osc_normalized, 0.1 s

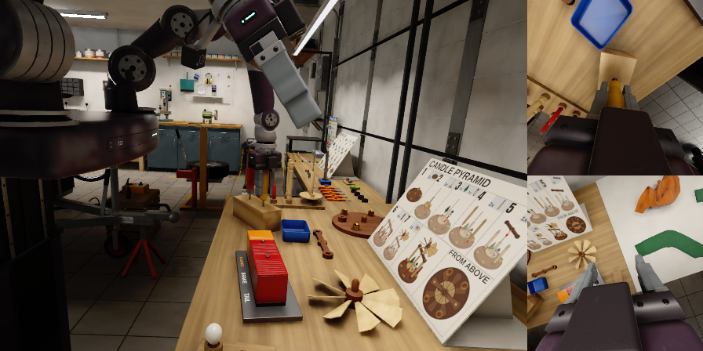R 438 -261 380, 56 -11 -82, -18 -98 0, 70. L 405 331 123, 1 1 -100, -84 -54 -2, 27. Base. Camera 388 -634 386, 1 98 -22, 100 0 5

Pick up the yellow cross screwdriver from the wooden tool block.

[0.000, 0.000, 0.000, 0.000, 0.000, 0.000, -0.49, 0.000, 0.000, 0.000, 0.000, 0.000, 0.000, 1.00, 0.000, 0.000, 0.000]
